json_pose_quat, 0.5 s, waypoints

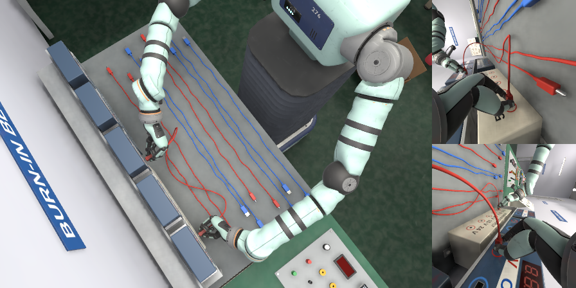R 638 32 163, 72 12 -69, -17 99 0, 0, tips 17 32 103, 13 50 105, 6 38 52. L 638 302 49, 75 -13 -65, 17 99 0, 0, tips 17 -33 103, 13 -50 105, 5 -38 53. Base. Camera 608 310 1094, -16 -20 -97, -81 58 1
{"right": {"position": [0.638, 0.032, 0.163], "rotation": [0.394, -0.076, 0.915, 0.035], "gripper": 0.000, "thumb": [0.017, 0.032, 0.103], "index": [0.013, 0.050, 0.105], "middle": [0.006, 0.038, 0.052]}, "left": {"position": [0.638, 0.302, 0.049], "rotation": [0.418, 0.079, 0.904, -0.035], "gripper": 0.000, "thumb": [0.017, -0.033, 0.103], "index": [0.013, -0.050, 0.105], "middle": [0.005, -0.038, 0.053]}, "base": [0.000, 0.000, 0.000]}

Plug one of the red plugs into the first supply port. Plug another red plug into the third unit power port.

{"right": {"position": [0.647, 0.030, 0.160], "rotation": [0.394, -0.074, 0.916, 0.034], "thumb": [0.015, 0.058, 0.090], "index": [0.019, 0.021, 0.089], "middle": [0.005, 0.038, 0.053]}, "left": {"position": [0.646, 0.303, 0.047], "rotation": [0.417, 0.077, 0.905, -0.034], "gripper": 0.001, "thumb": [0.015, -0.058, 0.090], "index": [0.019, -0.020, 0.089], "middle": [0.005, -0.037, 0.053]}}
